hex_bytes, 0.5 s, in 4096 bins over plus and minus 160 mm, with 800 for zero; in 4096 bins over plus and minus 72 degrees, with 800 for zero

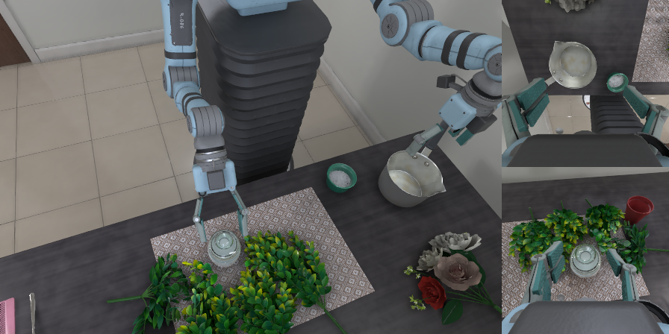R -20 625 239, 18 65 -74, -97 0 -23, 74. L 445 526 413, 0 100 0, -93 0 -36, 120. Camera 1511, 5 84 54, 100 -6 0

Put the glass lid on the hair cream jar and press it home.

8617FC4317FE8067FE000803804800800800800000
